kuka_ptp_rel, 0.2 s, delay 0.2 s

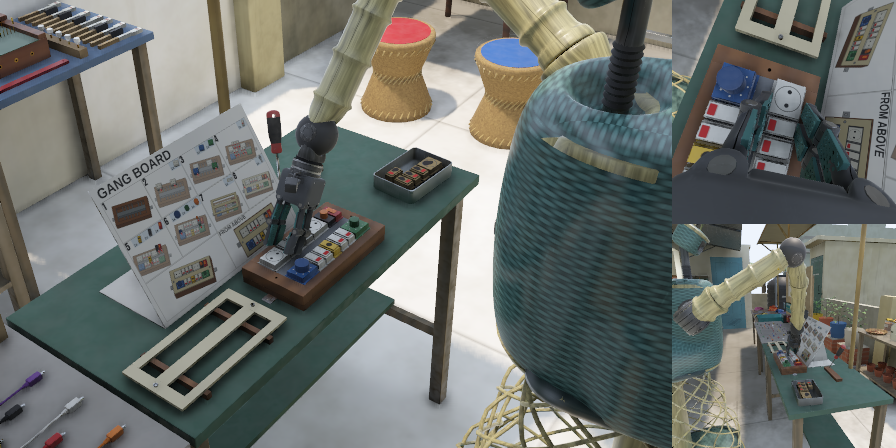R joints 126 18 26 118 3 -8 96, 647 -1 871, 7 53 -85, 99 -14 0, 41. Torso joints 640. Base. Camera -111 1146 1905, 39 -71 -59, -88 -47 -2

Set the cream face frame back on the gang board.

GRIP(55.7)
